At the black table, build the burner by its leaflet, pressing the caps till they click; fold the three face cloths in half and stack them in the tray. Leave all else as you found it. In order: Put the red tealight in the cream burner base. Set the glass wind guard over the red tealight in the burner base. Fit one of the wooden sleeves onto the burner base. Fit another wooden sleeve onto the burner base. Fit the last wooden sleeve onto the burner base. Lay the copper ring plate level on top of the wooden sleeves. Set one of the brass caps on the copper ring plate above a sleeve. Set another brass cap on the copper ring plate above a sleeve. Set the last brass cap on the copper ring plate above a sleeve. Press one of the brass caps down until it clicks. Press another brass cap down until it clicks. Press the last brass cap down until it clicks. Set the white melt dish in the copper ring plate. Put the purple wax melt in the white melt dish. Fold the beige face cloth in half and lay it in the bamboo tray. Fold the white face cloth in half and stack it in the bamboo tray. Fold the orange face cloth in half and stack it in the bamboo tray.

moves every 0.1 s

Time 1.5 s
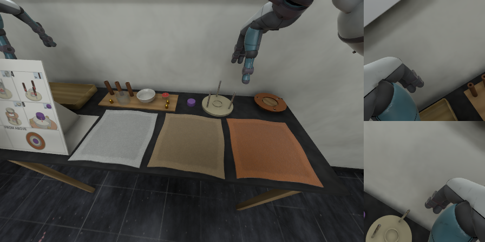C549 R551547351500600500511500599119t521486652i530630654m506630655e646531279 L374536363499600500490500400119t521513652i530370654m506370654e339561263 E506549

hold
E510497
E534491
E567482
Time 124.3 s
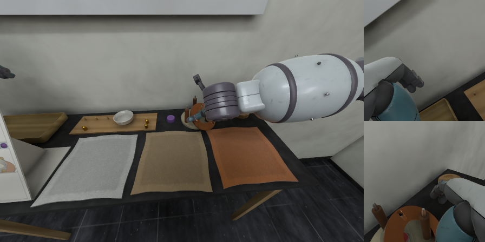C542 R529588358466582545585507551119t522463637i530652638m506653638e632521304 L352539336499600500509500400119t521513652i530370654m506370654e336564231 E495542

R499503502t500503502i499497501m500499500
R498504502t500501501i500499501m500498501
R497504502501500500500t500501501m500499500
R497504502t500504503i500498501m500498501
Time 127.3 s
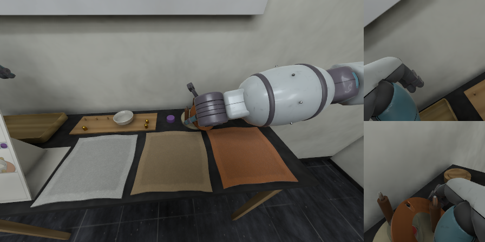C542 R525595362466582547586506552119t522473645i530641646m506638650e627524309 L352540336499600500509500400119t521513652i530370654m506370654e336564231 E495542

Rt500504502m500494503
Rt500504502m500499500
Rt500504503m500501499
Rt500504503i500501500
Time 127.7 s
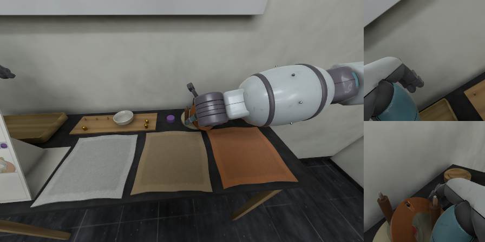C542 R525595362466582547585506552119t521478647i530641646m506637651e627524309 L352540336499600500509500400119t521513652i530370654m506370654e336564231 E495542

Rt500505503
Rt500506501i500497501m500497501
Rt501515503i499491503m500493501
Rt500523505i499486505m500489502
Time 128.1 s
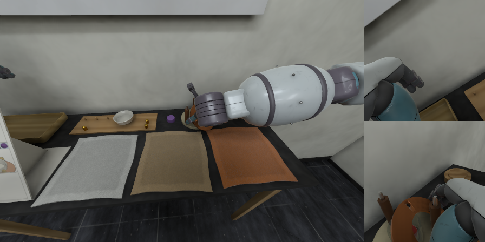C542 R525595362466582547585506552119t522484649i530639647m505636651e627524309 L352540336499600500509500400119t521513652i530370654m506370654e336564231 E495542

Rt500521505i499486505m500489502
Rt500519504
hold
Rt500519504
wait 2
R502493500
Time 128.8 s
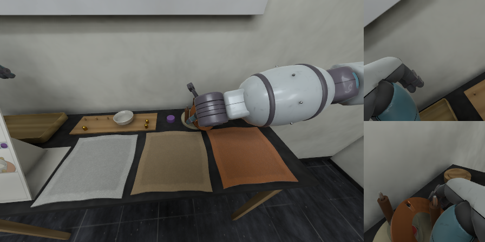C542 R525595362466582547585506552119t521485650i530639647m505635652e627524309 L352540336499600500509500400119t521513652i530370654m506370654e336564231 E495542

R504486501
R504487501
R502492499
Re500495499
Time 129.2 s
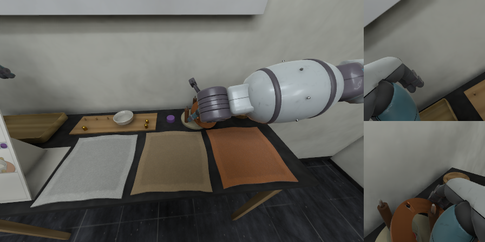C542 R526592362466582547585506552119t521485650i530639648m505635652e629523307 L352539336499600500509500400119t521513652i530370654m506370654e336564231 E495542

hold
hold
Rt500519504m502489502
hold
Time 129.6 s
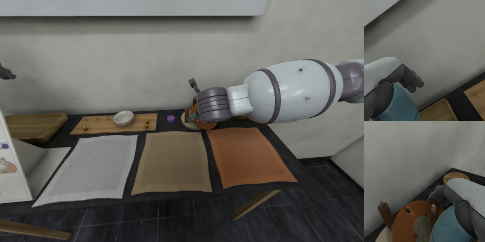C542 R526592362466582547586506552119t521485650i530637648m504635652e629522307 L352540336499600500509500400119t521513652i530370654m506370654e336564231 E495542

Ri500491503
hold
hold
R500498500499500499500
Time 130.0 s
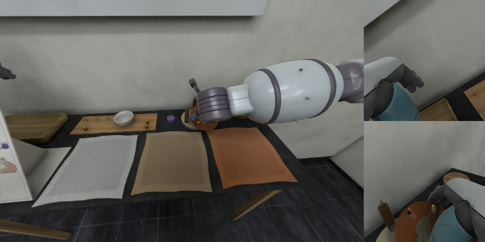C542 R526592362466582547585506552119t520486650i530635649m505635652e629522307 L352540336499600500509500400119t521513652i530370654m506370654e336564231 E495542

R500497500498501499500
R501495501497501498500
R501494501497501498500i499493501
R501494501497501498500
